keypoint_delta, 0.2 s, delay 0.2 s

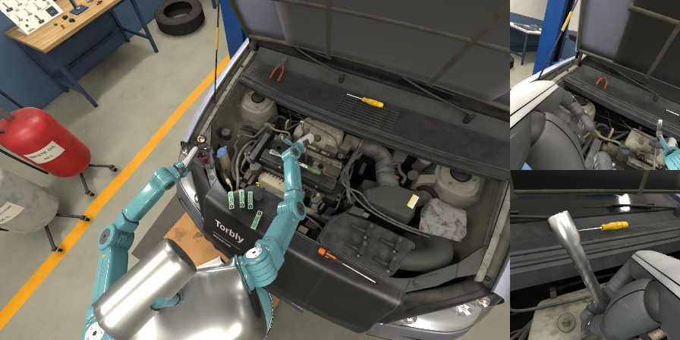R 192 1064 784, -4 64 77, 95 -22 23, 0, tips 10 39 125, 18 46 124, 6 45 62. L -221 839 521, 88 46 14, 12 7 -99, 18, tips 18 -24 107, 17 -70 108, 7 -43 74. Base. Camera 2006, -6 88 48, 100 7 0

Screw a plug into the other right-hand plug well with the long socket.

R545501493501496503502499501t506515496i502492497m500499501 L500500500501500496500500504t500500500i500500500m500499499 B500500500
